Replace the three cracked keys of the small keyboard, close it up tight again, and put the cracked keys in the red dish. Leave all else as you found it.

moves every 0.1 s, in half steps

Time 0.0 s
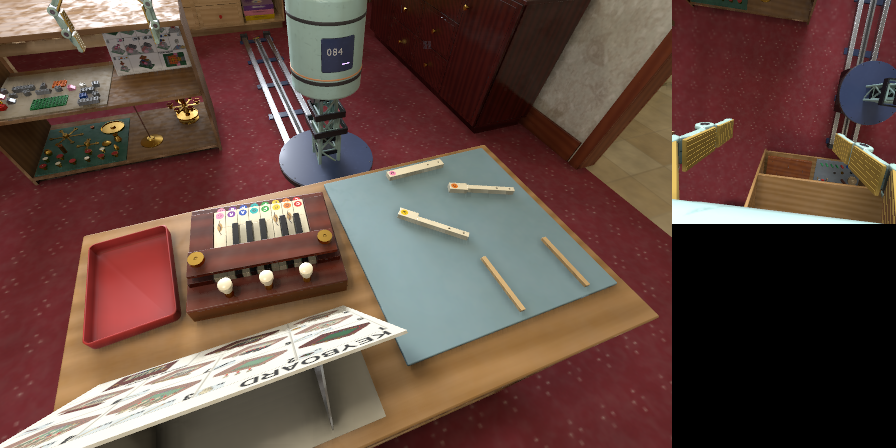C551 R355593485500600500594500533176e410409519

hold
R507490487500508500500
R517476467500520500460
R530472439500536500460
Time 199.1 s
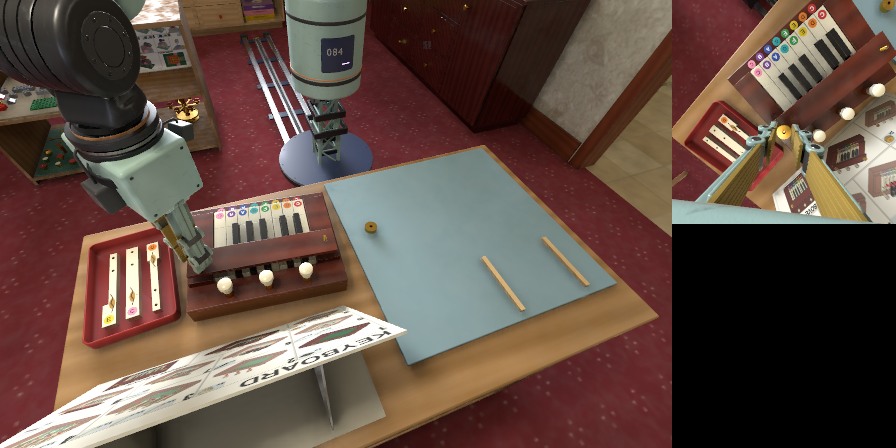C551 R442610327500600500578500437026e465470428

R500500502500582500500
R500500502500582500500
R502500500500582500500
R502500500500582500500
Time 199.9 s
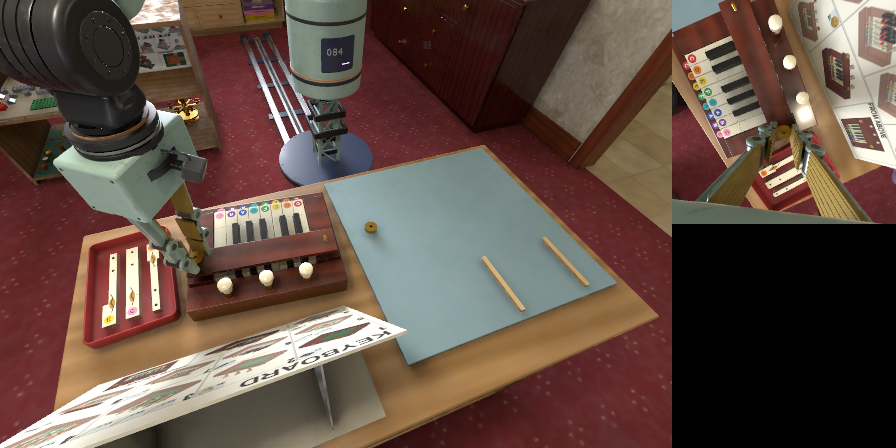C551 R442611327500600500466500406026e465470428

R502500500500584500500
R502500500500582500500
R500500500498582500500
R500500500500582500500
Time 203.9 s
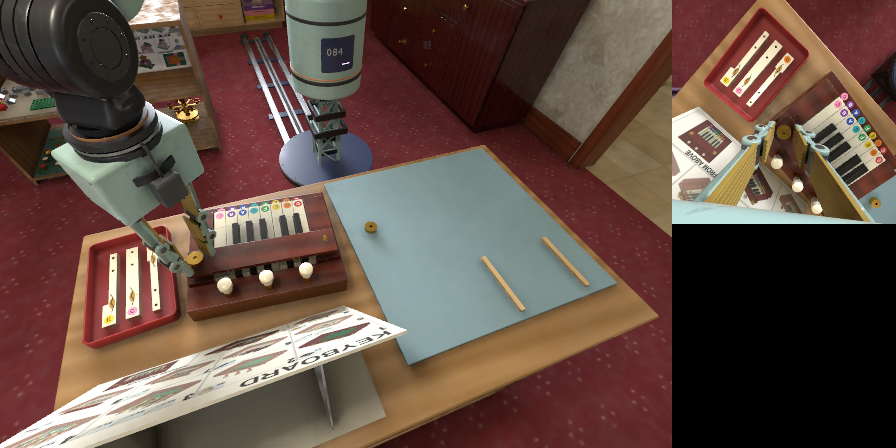C551 R443610327500600500548500587037e465470428

R500500500498416500500
R500500500500418500500
R500500500500418500500
R500500500500418500500
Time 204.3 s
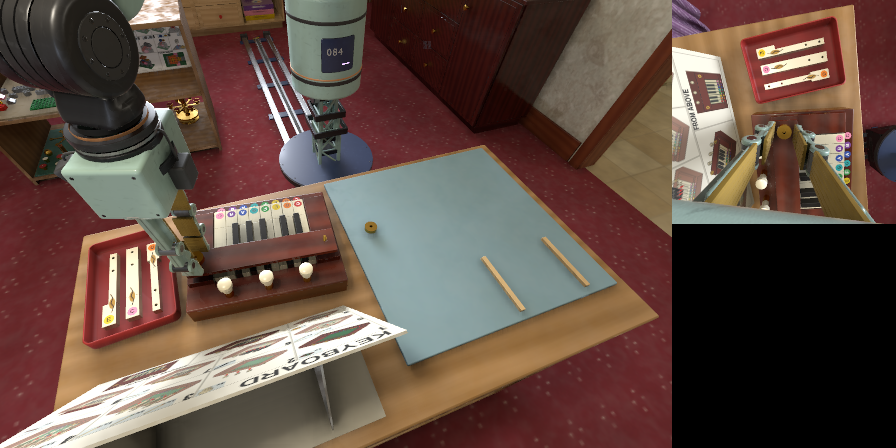C551 R443611327500600500489500599037e465470428

R500500502500418500500
R500500500500418500500
R500500500500416500500
R500500500500416500500
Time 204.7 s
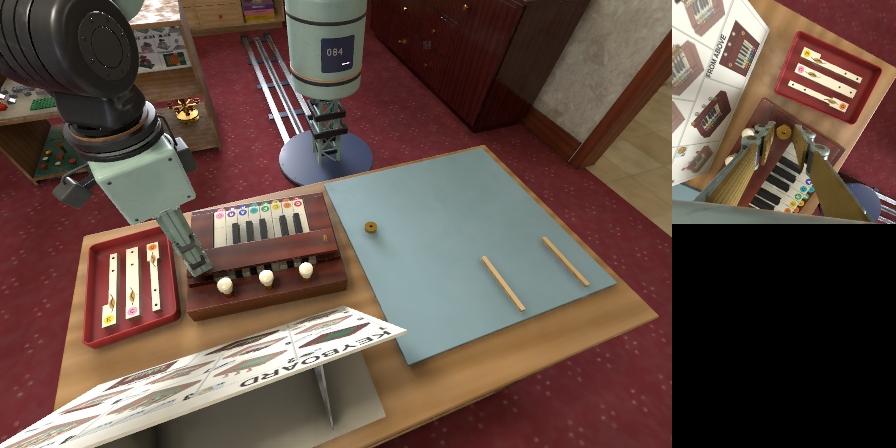C551 R442610327500600500433500574037e465470428

R500500500500418500500
R500500500500430500480
R500500500500462500500
R500500500500504500500
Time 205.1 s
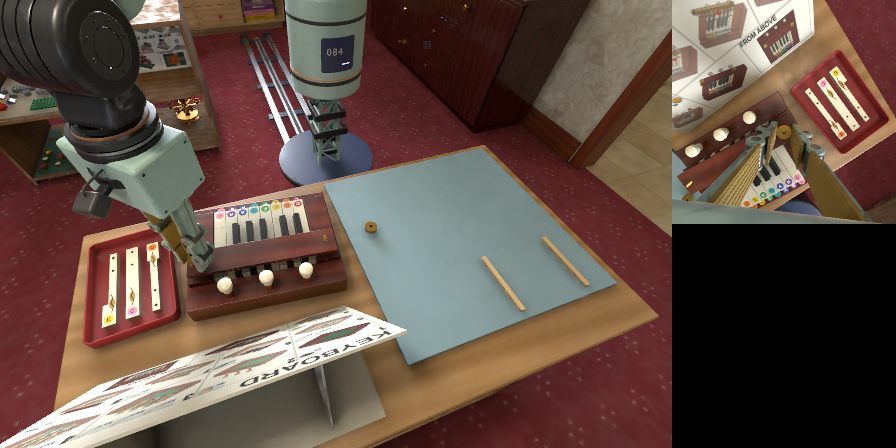C551 R443610327500600500409500542027e465470428

R500500500500546500500
R500500500500572500500
R500500500500582500500
R500500500500584500500
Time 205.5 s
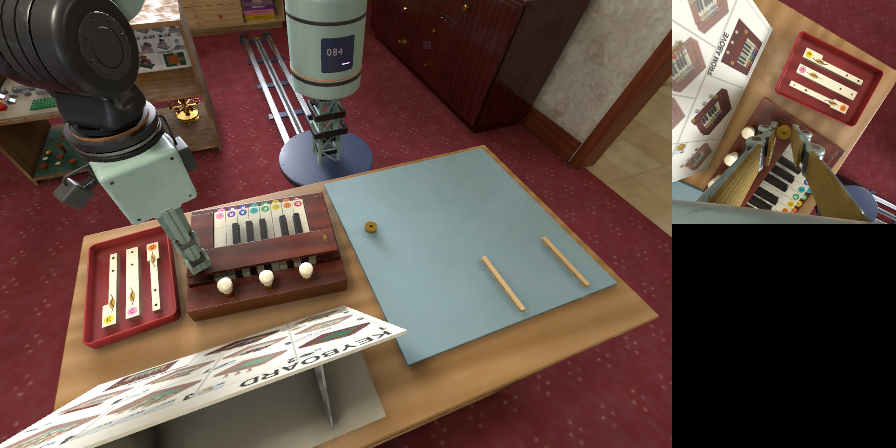C551 R443611327500600500443500582026e465470428

R500500500500584500500
R500500500500582500500
R500500500500582500500
R500500500500582500500
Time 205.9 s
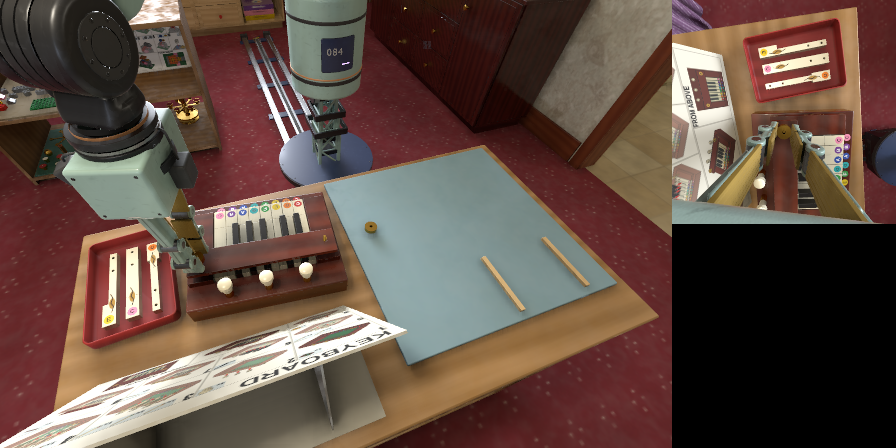C551 R443611327500600500501500600026e465470428

R500500500500582500500
R500500500500582500500
R500500500500582500500
R500500500500582500500
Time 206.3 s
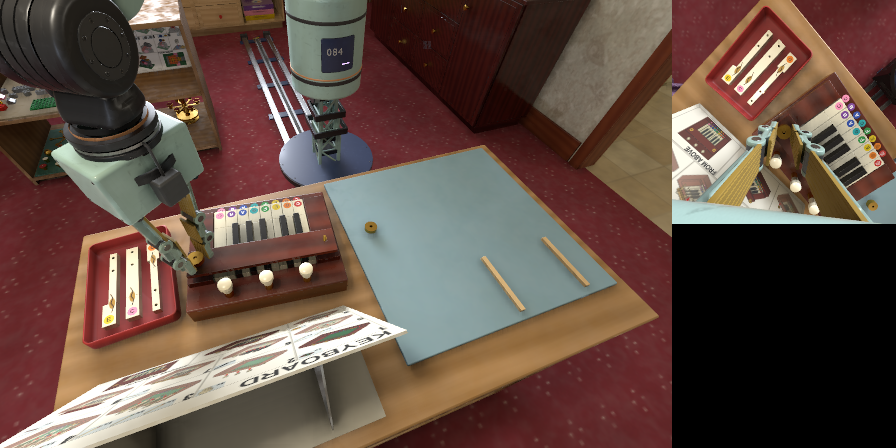C551 R443611327500600500559500581026e465470428

R500500500500584500500
R500500500500584500500
R500500500500582500500
R500500500500582500500
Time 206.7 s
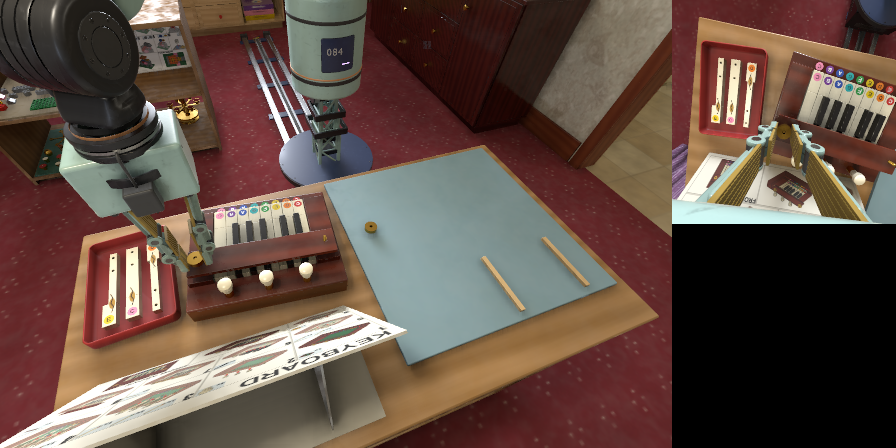C551 R442611327500600500595500532026e465470428

R500500500500582500500
R500500500500582500500
R500500500500582500500
R500500500500582500500
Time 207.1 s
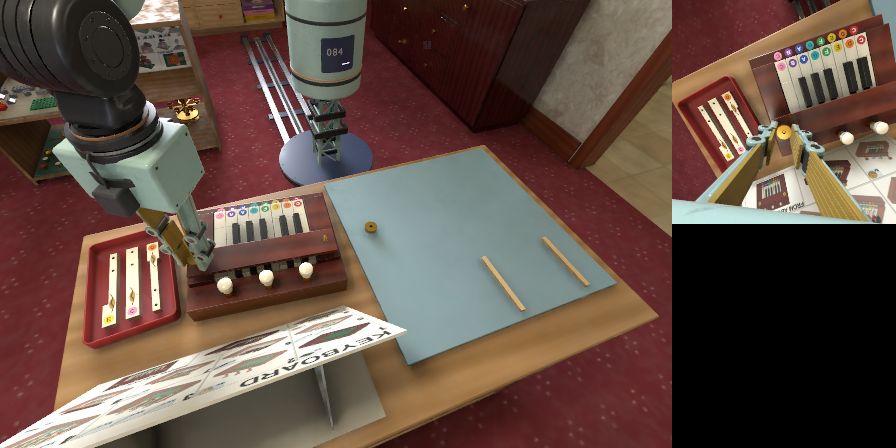C551 R442611327500600500596500471026e465469428

R500500500500584500500
R500500500500584500500
R500500500500582500500
R500500500500582500500
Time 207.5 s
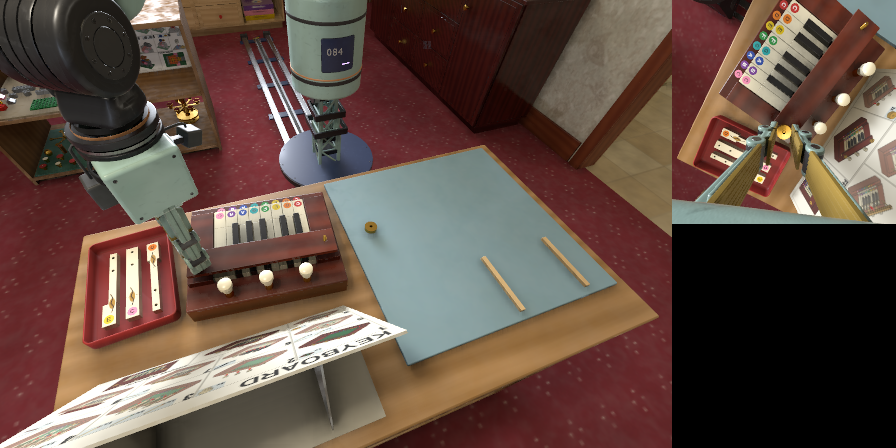C551 R442611327500600500561500421026e465469428

R500500500500582500500
R502500500500582500500
R502500500500582500500
R500500500500582500500
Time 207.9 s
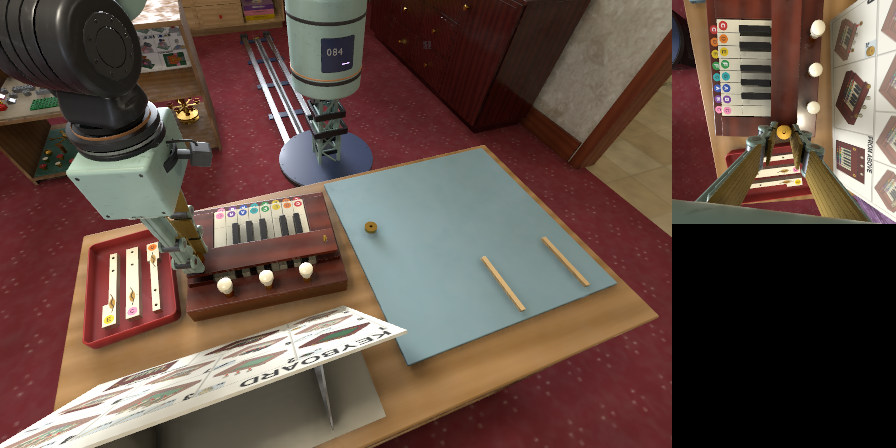C551 R442611327499600500504500400026e465469428

R500500500500584498500
R500500500500584500500
R500500500500582500500
R502500500500582500500
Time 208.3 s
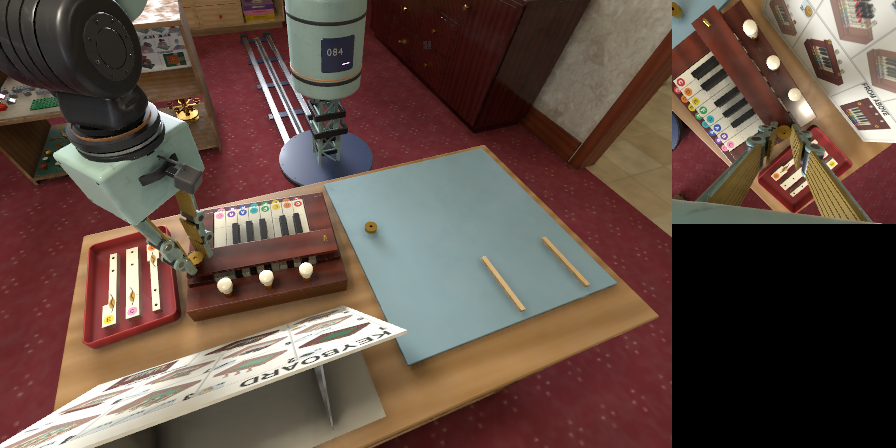C551 R442611327499600500445500416026e465470428

R500500500500582500500
R500500500500582500500
R500500500498582500500
R500500500498584500500
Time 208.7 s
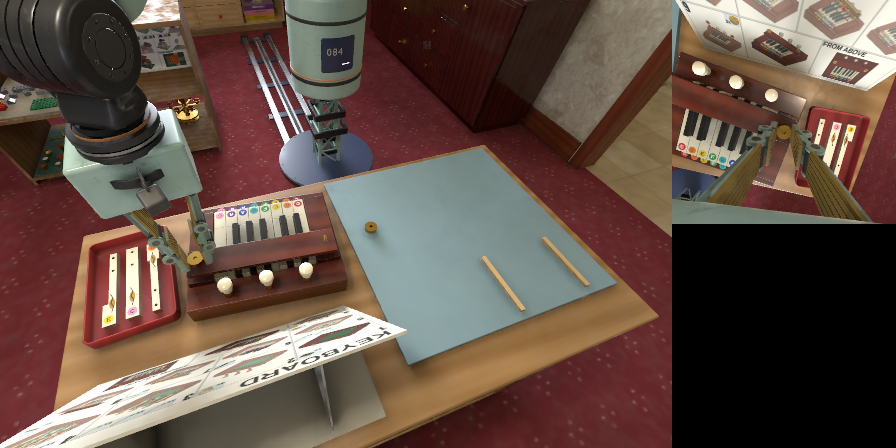C551 R442611327499600500410500457026e465470428

R500500500500584500500
R500500500500566500500
R500500500500534500500
hold
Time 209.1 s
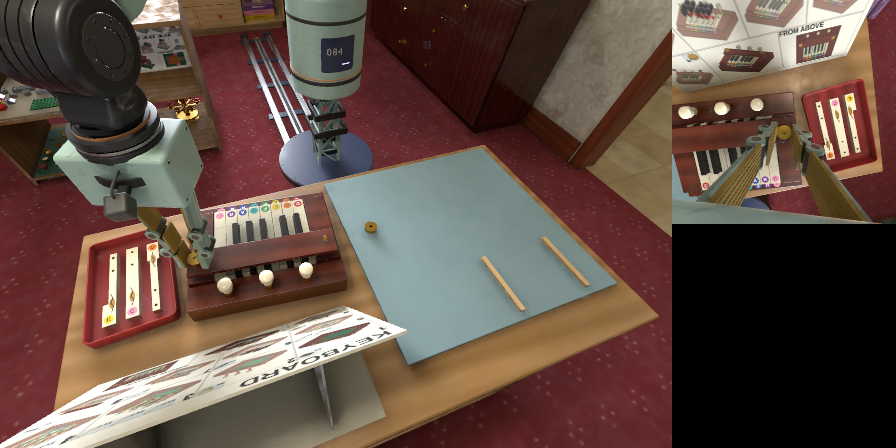C551 R442611327500600500400500502026e465470428

hold
R500500500500496500510
R500500500500488500500
R500500500500460500500
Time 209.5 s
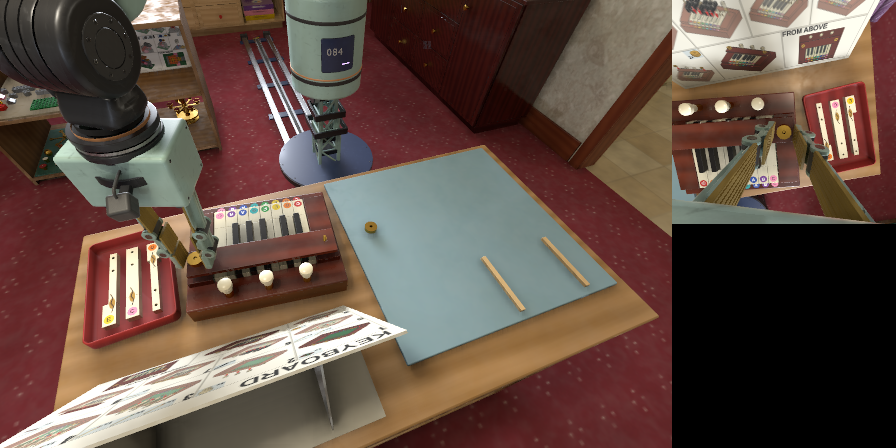C551 R442611327500600500400500495036e465470428

R500500500500432500500
R500500500500420500500
R500500500500418500500
R500500500500416500500
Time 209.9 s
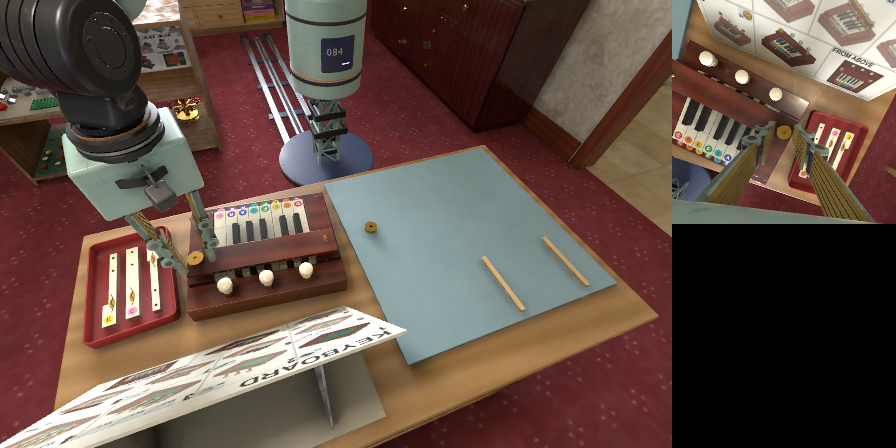C551 R442611327500600500420500440036e465469428

R500500500500416500500
R500500500500418500500
R500500500500418500500
R500500500500418500500
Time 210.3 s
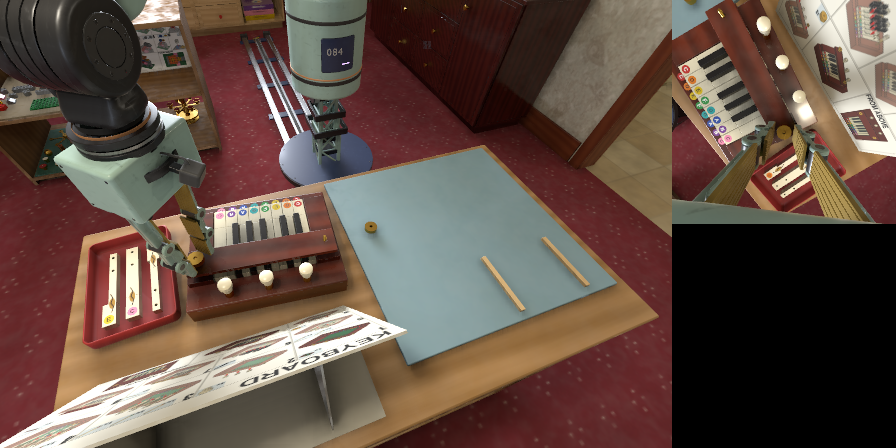C551 R442611327500600500470500404036e465469428

R500500500500418500500
R500500500500418500500
R500500500500418500500
R500500500500418500500
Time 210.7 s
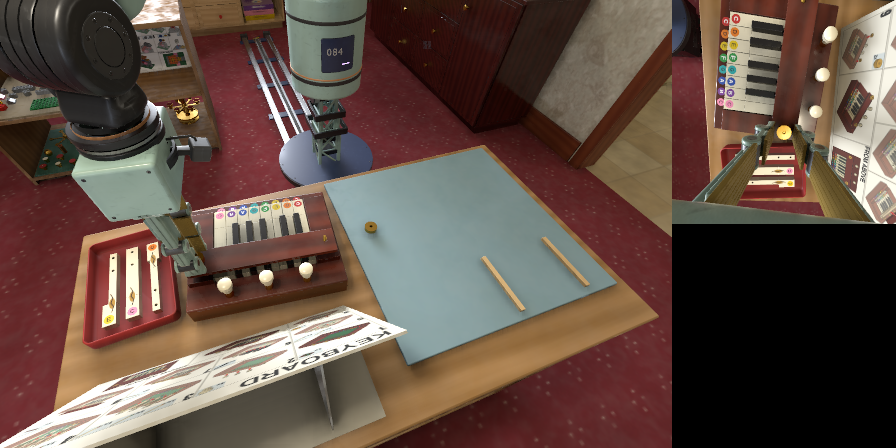C551 R442611327500600499531499405036e465469428

R500500500500418500500
R500500500500416500500
R500500500500418500500
R500500500500418500500
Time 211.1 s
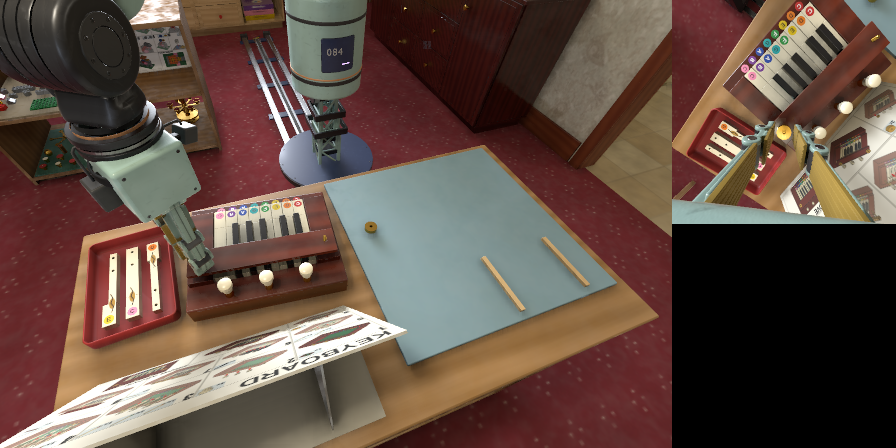C551 R442611327500600499580499440036e465469428

R500500500500418500500
R500500500500418500500
R500500500500418502500
R500500500500418502500
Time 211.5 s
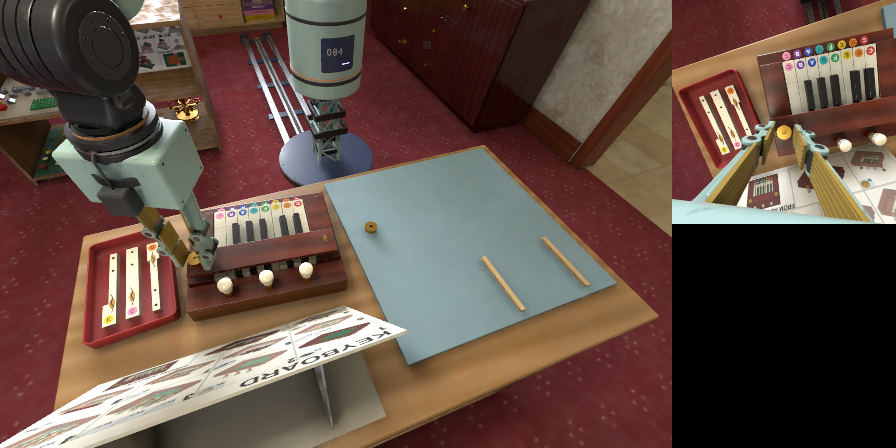C551 R442611327500600500600500498036e465469428

R500500500500416500500
R500500500500416500500
R500500500500418500500
R502500500500418500500
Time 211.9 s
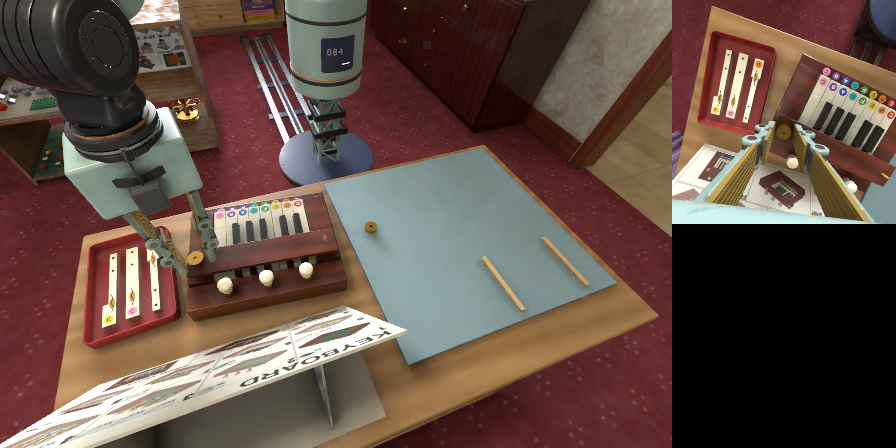C551 R443611327500600500582500557036e465469428

R500502500500418500500
R500502500500418500500
R500500500500418500500
R500500500500418500500
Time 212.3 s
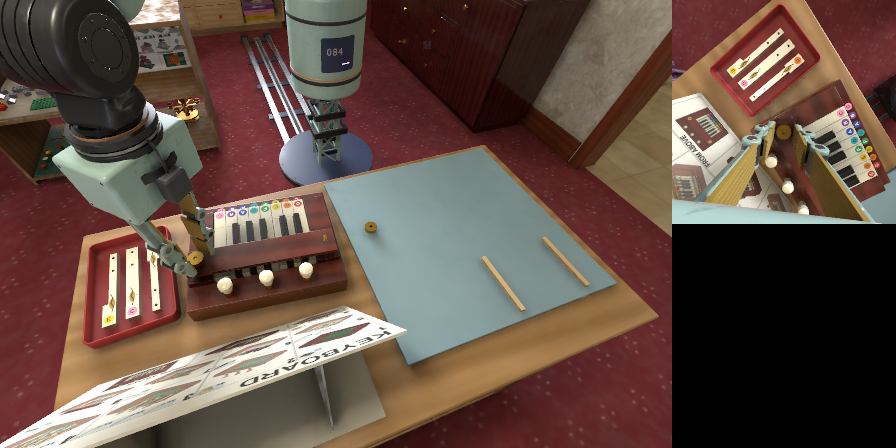C551 R443611327501600500534500594036e465470428

R500500500500418500500
R500500500500418500500
R500500500500418500500
R500498500500418500500
